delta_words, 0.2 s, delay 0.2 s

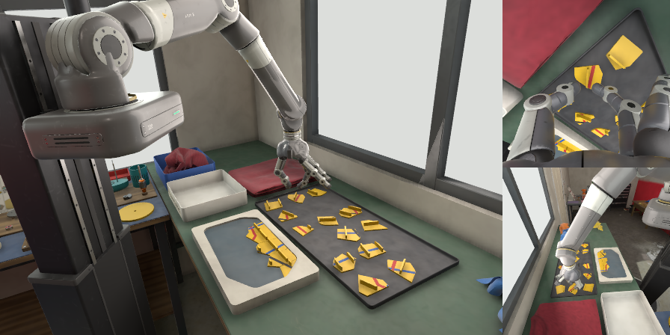R 119 493 1069, 0 100 0, 96 0 -29, 20, tips 0 -22 176, 30 122 160, 0 21 178, -30 125 157. Base. Camera 560, -3 36 93, 100 8 0

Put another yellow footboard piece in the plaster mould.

R down 26 near 1 cw 1 close 10t500505500i500503497m500495500r500500500 B500500500
